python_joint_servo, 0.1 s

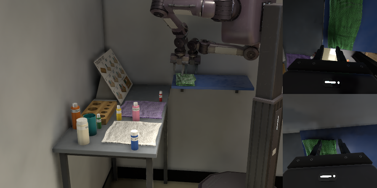R joints 8 13 -26 96 14 -93 68, 500 -178 112, 19 -18 -96, -82 -56 -5, 55. L joints 95 23 -122 105 -50 -12 113, 446 43 162, 18 -13 -98, -83 -56 -7, 40. Torso joints 869. Base. Camera -704 1630 688, 64 -70 -32, -74 -67 -2
right.servo_j([0.143, 0.225, -0.461, 1.683, 0.241, -1.619, 1.193])
right.gripper.move(0.055)
left.servo_j([1.660, 0.396, -2.126, 1.836, -0.881, -0.206, 1.970])
left.gripper.move(0.040)
torso.move(0.869)
base.move(0.000, 0.000, 0.000)

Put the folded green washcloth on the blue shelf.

right.servo_j([0.135, 0.224, -0.463, 1.665, 0.243, -1.593, 1.193])
